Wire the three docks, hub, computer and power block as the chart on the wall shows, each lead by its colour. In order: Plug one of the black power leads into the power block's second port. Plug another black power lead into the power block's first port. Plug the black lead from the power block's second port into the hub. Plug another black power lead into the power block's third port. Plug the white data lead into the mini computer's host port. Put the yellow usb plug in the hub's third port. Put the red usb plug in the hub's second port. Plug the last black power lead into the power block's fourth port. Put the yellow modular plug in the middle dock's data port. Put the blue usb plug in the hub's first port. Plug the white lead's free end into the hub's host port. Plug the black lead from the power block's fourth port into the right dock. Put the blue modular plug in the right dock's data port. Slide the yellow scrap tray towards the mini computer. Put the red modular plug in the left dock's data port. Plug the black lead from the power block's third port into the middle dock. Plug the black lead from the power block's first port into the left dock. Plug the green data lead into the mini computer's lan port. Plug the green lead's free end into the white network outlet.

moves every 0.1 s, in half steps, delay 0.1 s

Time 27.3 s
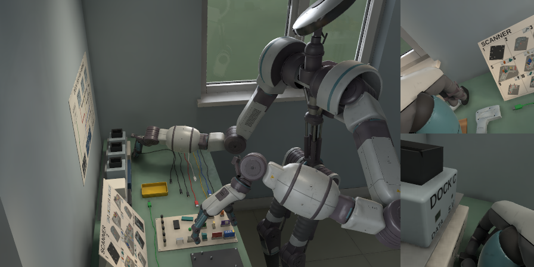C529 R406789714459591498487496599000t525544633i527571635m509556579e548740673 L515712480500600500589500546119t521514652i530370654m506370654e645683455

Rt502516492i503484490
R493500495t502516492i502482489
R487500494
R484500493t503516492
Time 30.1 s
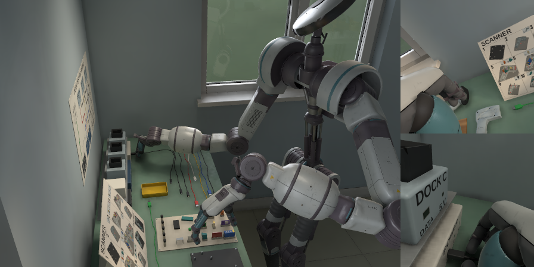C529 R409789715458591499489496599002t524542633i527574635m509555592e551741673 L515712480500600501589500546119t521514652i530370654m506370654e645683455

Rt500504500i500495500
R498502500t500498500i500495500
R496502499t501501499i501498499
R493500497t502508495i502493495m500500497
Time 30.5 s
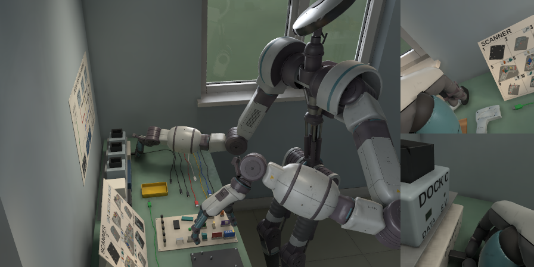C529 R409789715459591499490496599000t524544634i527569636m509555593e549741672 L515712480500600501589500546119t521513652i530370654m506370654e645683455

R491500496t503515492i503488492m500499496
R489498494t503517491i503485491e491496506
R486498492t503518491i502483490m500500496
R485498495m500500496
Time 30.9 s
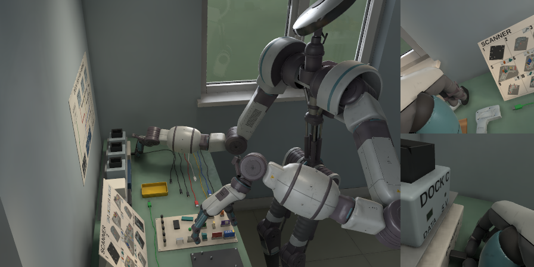C529 R408789715459591499490496599000t523545633i527570635m509554589e549741673 L515712480500600500589500546119t521514652i530370654m506370654e645683455

R487500494m500500496
Rm500500496
hold
Rt506517491m500500496
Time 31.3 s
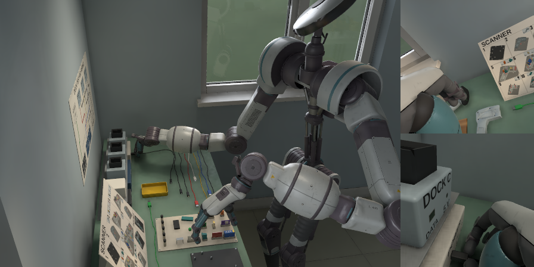C529 R408789714459591499490496599000t521545633i530570636m509554584e548740673 L515712480500600500589500546119t521514652i530370654m506370654e645683455

hold
R491502498t504511495i500489494
R498500498t501502499i500498499m500500502
R502500502t500499500i500501500
R504498501
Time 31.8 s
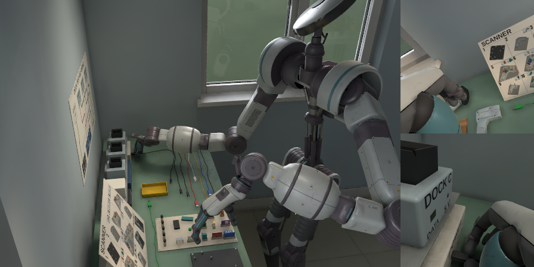C529 R408789714458591499490496599000t520545633i530570636m509554581e548740673 L515712480500600500589500546119t521514652i530370654m506370654e645683455

R506498501t500499500i500501500
R506500501t500498500i500501500
R506502501t500496500i500504500
Rt501497500i500505500m500500502
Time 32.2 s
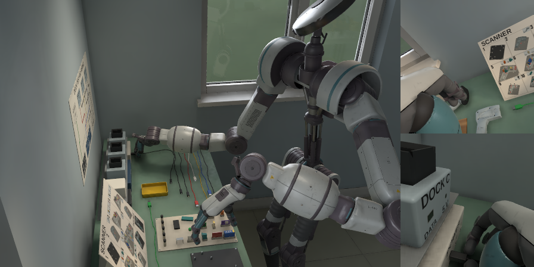C529 R409789714459591499489496599000t520544633i530572636m509554583e549741673 L515712480500600501589500546119t521514652i530370654m506370654e645683455

Rt502498500i498503500m500500505
R500500500t503499500m500500507
Ri498500499m500500506
Rm500500504
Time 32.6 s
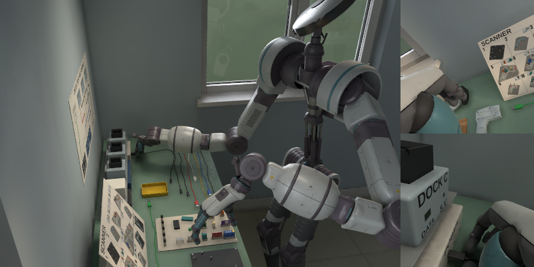C529 R409789715459591499489496599004t522541633i528576636m509554588e550741673 L515712480500600501589500546119t521514652i530370654m506370654e645683455

Rt501500500i499501499m500500503
Rt501496500i499504500
Ri499504500
Rt500497500
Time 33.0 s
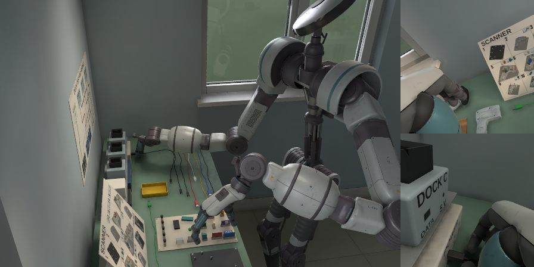C529 R409789715459591499489496599007t524539633i527578635m509554593e550741673 L515712480500600501589500546119t521514652i530370654m506370654e645683455

hold
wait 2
R517492503500498500500
R538480505500494500500
R557458502500486500500
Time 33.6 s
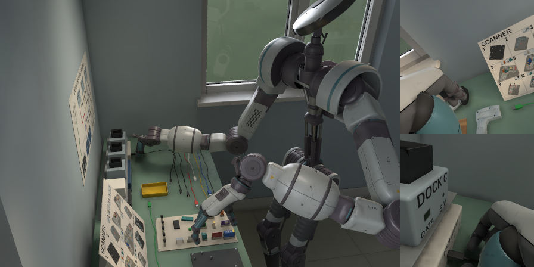C529 R410788715459591499489496599010t524537633i526580635m509554593e551741673 L515712480500600501589500546119t521514652i530370654m506370654e645683455

R566438492498474500500
R571444467498462500500e598514547
R574468438498454498500e605510550
R574490415498452498500e602506544
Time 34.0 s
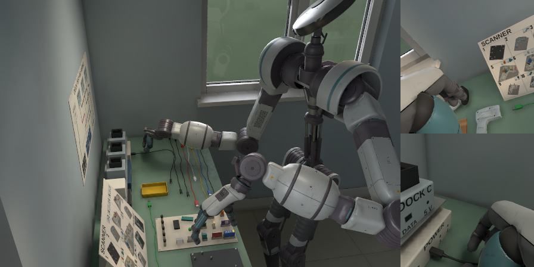C529 R423778712459591492473496596010t524537633i526580635m509554593e567745680 L515712480500600501589500546119t521514652i530370654m506370654e645683455

R570500408496452499500e595502543
R570502404496452499500e588494545
R570502404495452497500e580488550
R568500404496452499500e571484554
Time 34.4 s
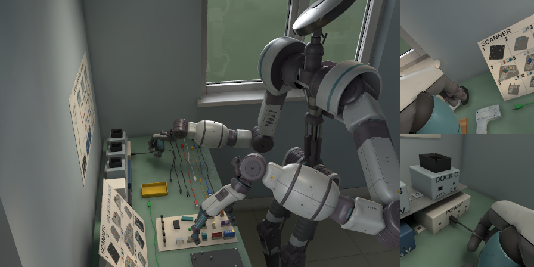C529 R438778694465592479443497582010t524537633i526580635m509554593e587746688 L515712480500600501589499546119t521513652i530370654m506370654e645683455

R570506406495452497500e563480557
R570504404495452497500e554476561
R567498402496452499500e544472561
R570504404495452497500e534470565
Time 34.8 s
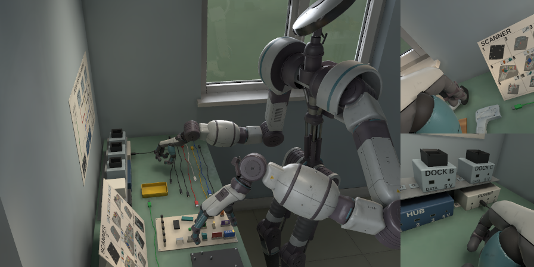C529 R452777674475592469420499560010t524537633i526580635m509554593e600742698 L515712480500600500589500546119t521514652i530370654m506370654e645683455

R570504404495452497500e522468565
R568506404495452497500
R568512406495452497500
R560526418497458496500
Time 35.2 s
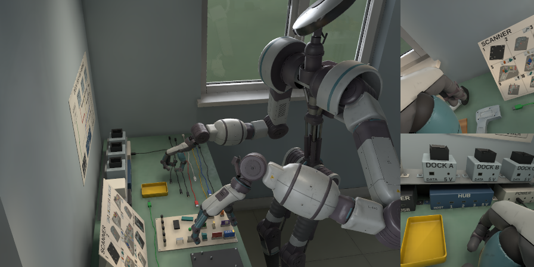C529 R467778654488592462405501531010t524537633i526580635m509554593e606736710 L515712480500600500589500546119t521514652i530370654m506370654e645683455

R547540436497466496500
R531544458498476498500
R520542474498484498500
R512526486
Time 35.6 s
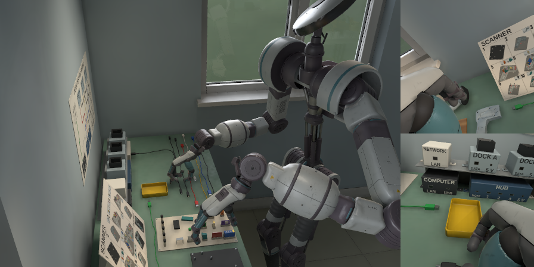C529 R477785640499592460400502507010t524537633i526580635m509554593e605733716 L515712480500600500589500546119t521514652i530370654m506370654e645683455

R505512495
hold
hold
R495502495
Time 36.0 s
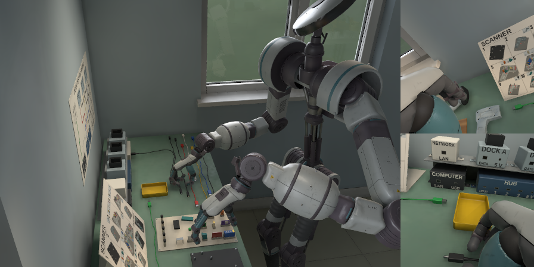C529 R479788638501591459400503504010t524537633i526580635m509554593e605733717 L515712480500600500589500546119t521514652i530370654m506370654e645683455

R492506489
R489512484500502500500
R488518480
R492520481500502500500
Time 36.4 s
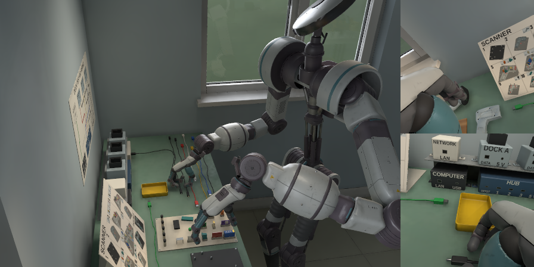C529 R477790636501591459400503505010t524537633i526580635m509554593e604734715 L515712480500600500589500546119t521514652i530370654m506370654e645683455

R497520484
R500518490
R499514496
hold
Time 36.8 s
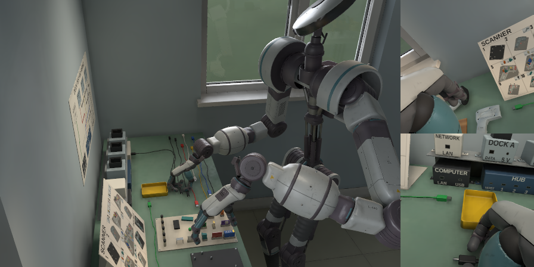C529 R477794633501591459400503505010t524537633i526580635m509554593e603736711 L515712480500600500589500546119t521514652i530370654m506370654e645683455

hold
R500502500
hold
Rt500503500i500499500
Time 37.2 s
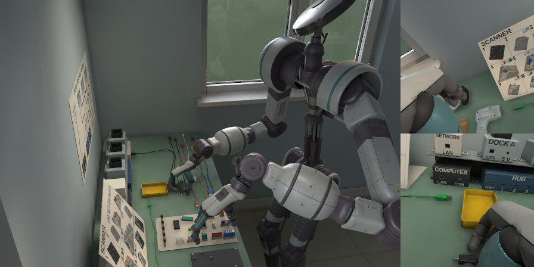C529 R477794633501591459400503505010t524537633i526580635m509554593e603736711 L515712480500600501589500546119t521513652i530370654m506370654e645683455

Rt500506500i500496500
R498504500
Ri500496500
Ri501496501
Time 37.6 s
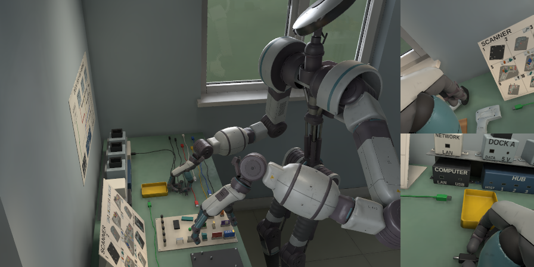C529 R476794633501591459400503505003t524541633i526576635m509554593e603736711 L515712480500600501589500546119t521514652i530370654m506370654e645683455

Rt500502500i501496501
Ri500496500
Rt499499500i499500500
R502502500t500505497i501494497m500500498
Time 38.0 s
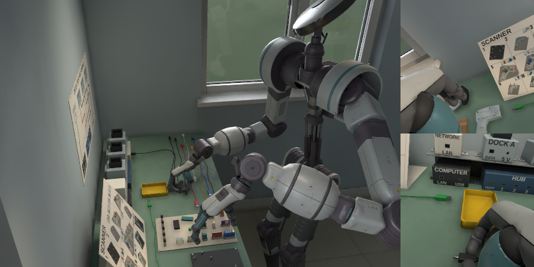C529 R476794633501591459400503505000t525542633i527573635m509554593e603736711 L515712480500600501589500546119t521514652i530370654m506370654e645683455

R500496500t501512494i502488494m500500496
R500488500t502517492i503484491
R498478500t501513495i502488494m500500496
R500472500t501509497i502491496m500500496
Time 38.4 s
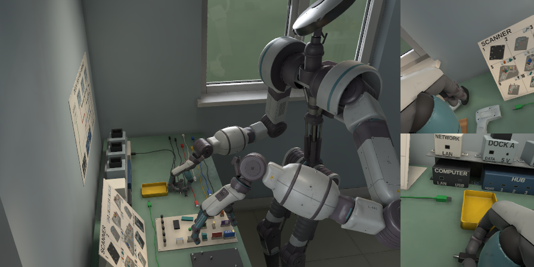C529 R476793633501591459400503505000t525544632i527571635m509554589e603736711 L515712480500600500589500546119t521514652i530370654m506370654e645683455

R500466500t500507498i501493497m500500496
R500468500m500500496
R500478498t500507497m500500496
hold
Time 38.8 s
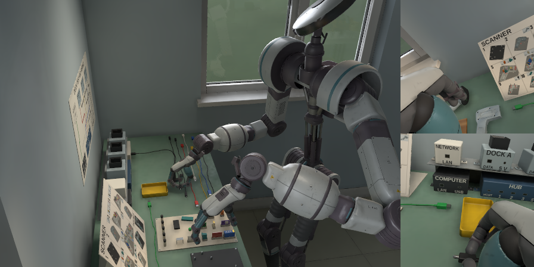C529 R476787633500591459400503505000t524544633i527572635m509554584e603736712 L515712480500600500589500546119t521514652i530370654m506370654e645683455

Rm500500496
hold
R498498502
R490482512500504500500m500502499
